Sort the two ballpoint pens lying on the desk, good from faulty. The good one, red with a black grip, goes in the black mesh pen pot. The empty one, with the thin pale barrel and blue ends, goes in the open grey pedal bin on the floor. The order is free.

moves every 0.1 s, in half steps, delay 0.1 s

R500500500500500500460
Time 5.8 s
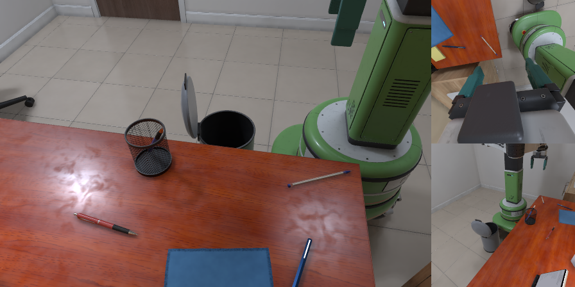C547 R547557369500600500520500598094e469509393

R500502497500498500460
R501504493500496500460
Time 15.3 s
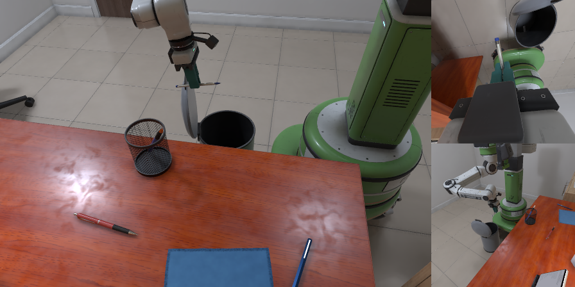C547 R480639445516599497516500599007e454574525

R514558590501514498500e603494586
R519560586501512498500
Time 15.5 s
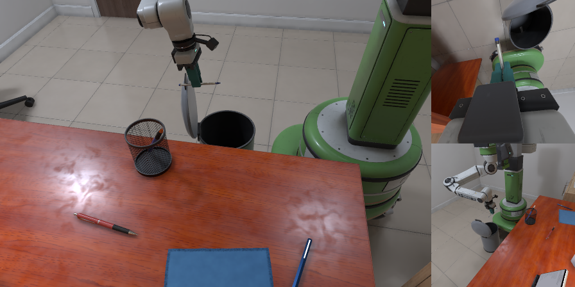C547 R480646454517599497521500598007e465574536

R527560585500510500500
R532558586500508503500
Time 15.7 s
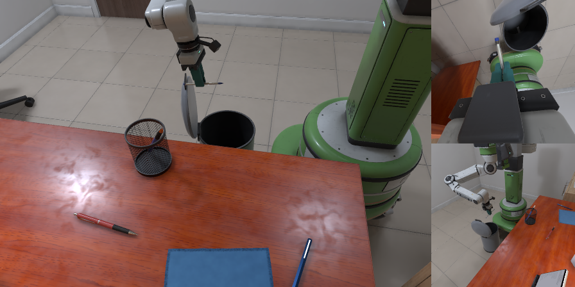C547 R483652464517599496525500597007e476573544

R537556585500506503500e606480550
R537554582500504503500
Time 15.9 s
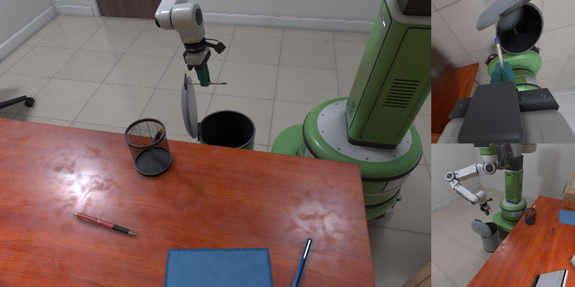C547 R486659473515599496528500596007e487571550

R535548576499502504500
R531538565499502504500
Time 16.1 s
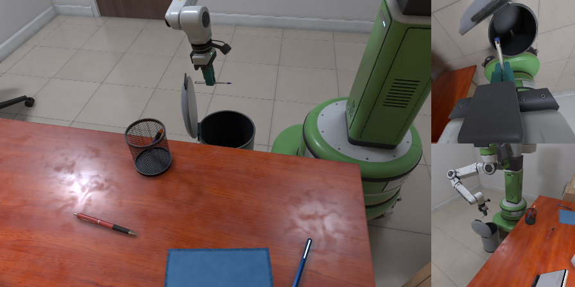C547 R491666484514599495529501596007e502567556

R523526549
R513516528502500501500
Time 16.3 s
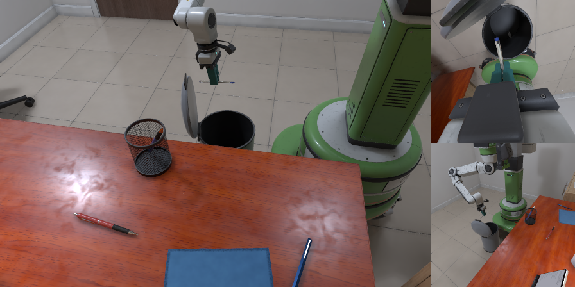C547 R493669488513599495530501595007e506566557

R506508512
R502502504
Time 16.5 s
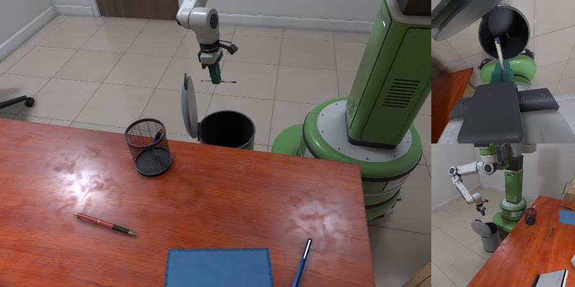C547 R495670491512599495530501595007e508564558

hold
hold
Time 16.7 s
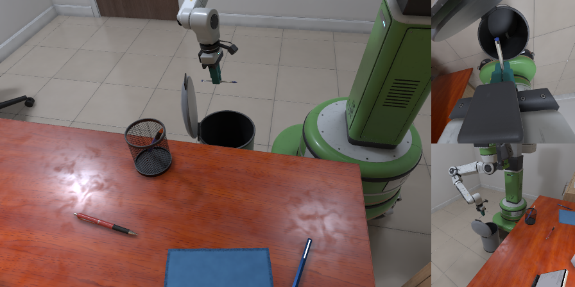C547 R495670491512599495530501595007e509564558

R500510500e507514498
R500524500500500503500
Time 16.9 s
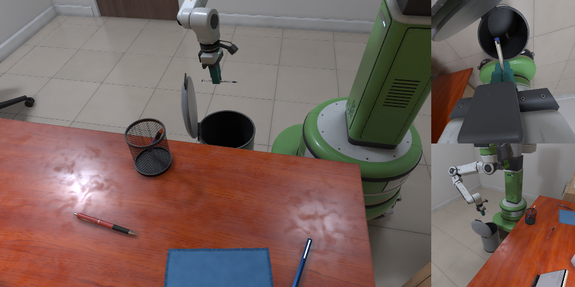C547 R495670491512599495530501595007e509564558

R502546501
R504568501502500504500
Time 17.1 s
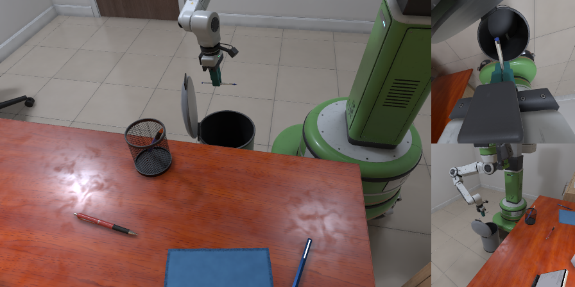C547 R495674491511599495530501595007e510567558

R503588502503500505500e531578484
R505600504503500505500e581604475
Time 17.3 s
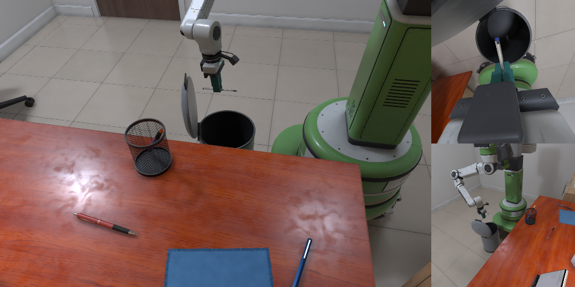C547 R495682491510599496530501596007e510572557

R506604505503500505500e612614461
R505604504503500505500e619614443
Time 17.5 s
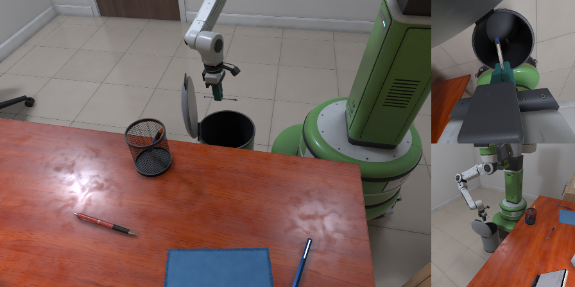C547 R496694492508600497530500595007e518583555

R503604502505500504500e614608427
R503604502505500504500e606604410
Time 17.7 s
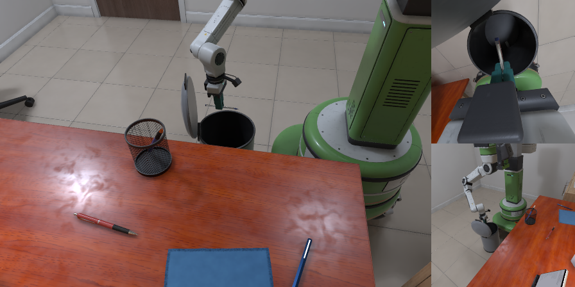C547 R496705492507600498530500595007e531595549

R505604504503500505500e596596397
R505606504e582590386
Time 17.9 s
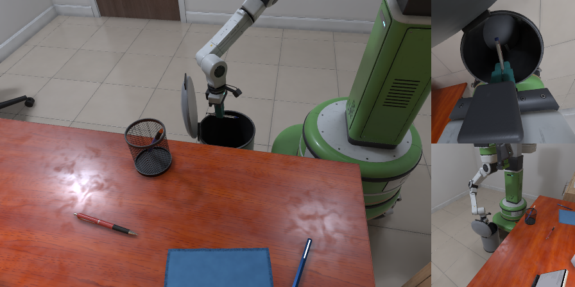C547 R496717493506600500530499595007e542607539

R503606502502500504500e560582379
R502604501503500502500e526568396
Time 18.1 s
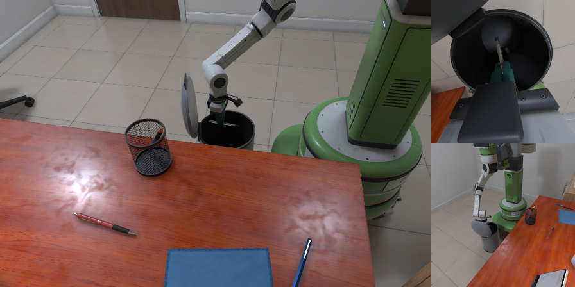C547 R497728493505600500530499595007e551616527

R502604501503500502500e475548445
R502602501e435530489
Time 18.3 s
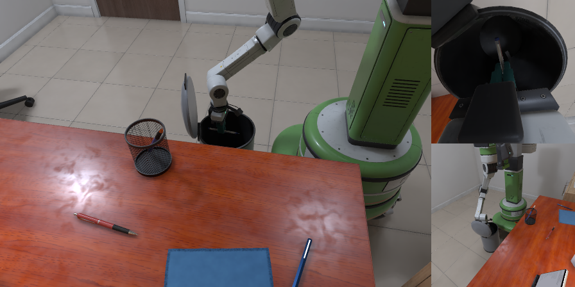C547 R497740493504600501530498595007e554624516

R503590502e421522504
R502576501502500501500e433522491
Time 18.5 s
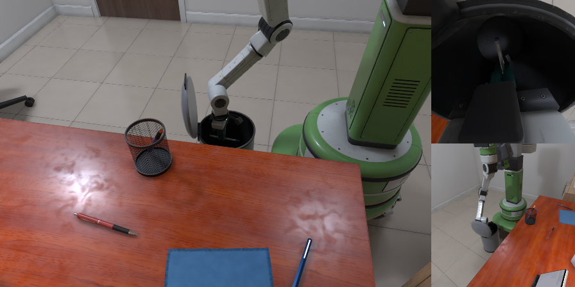C547 R497751493503600501530498595007e547628514

R499554502e458518482
R500532500e478512483
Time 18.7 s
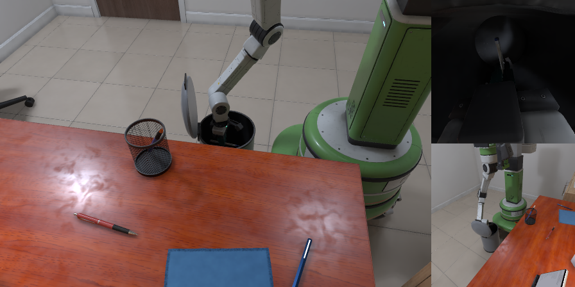C547 R497759493503600502530497595007e540630513

R502514501
hold
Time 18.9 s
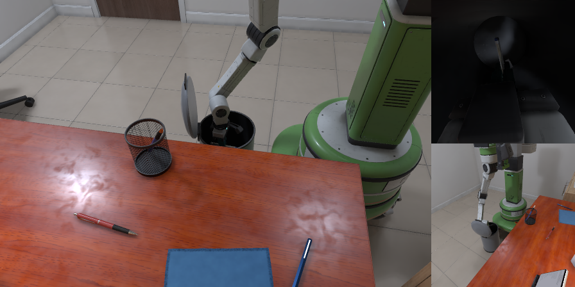C547 R497761493503600502530497595007e537632511

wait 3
R500500500500500500527
hold
